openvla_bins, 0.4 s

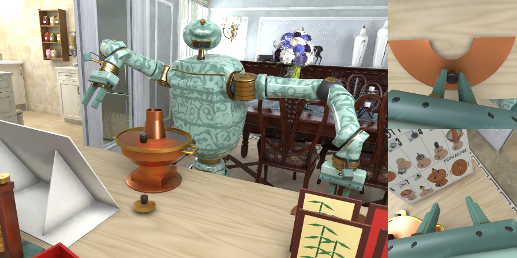R -363 -91 937, -41 89 -20, -76 -21 62, 55. L 429 228 806, -5 96 27, -79 -20 58, 23. Base. Camera 1234, 5 -96 -28

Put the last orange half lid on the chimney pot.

128 128 128 128 128 128 128 128 124 126 129 128 128 29 128 128 128
